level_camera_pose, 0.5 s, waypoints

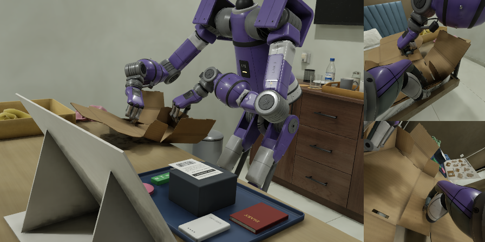R -179 382 1410, -29 95 -12, 38 0 -93, 0, tips 21 59 91, 19 49 109, 7 45 63, -10 43 56. L 3 377 1513, -15 93 34, 91 0 41, 6, tips 15 -34 125, 21 -54 126, 4 -56 126, -12 -55 122. Base. Camera 417, 1 25 97, 100 -4 0
R455596602471595488538500407000t500500500i500500500m500500500r500500500 L501594628485593534591500541006t500500500i500500500m500500500r500500500 B500500500

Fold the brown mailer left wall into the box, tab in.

R455595602471595488538500407000t499502506i506480479r500499501 L501594628485593534591500541000t504465482i497521490m501511494r501508497
